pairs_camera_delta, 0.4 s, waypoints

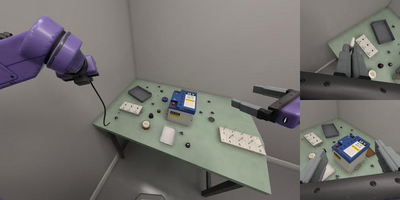R 334 -13 343, -34 -36 87, 87 -47 14, 94. L -239 -87 385, -30 5 95, 92 -27 30, 7. Base. Camera 666, 0 -75 -66

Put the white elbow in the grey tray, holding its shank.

R: position x=+0 y=+0 z=+0 | L: grip=-7
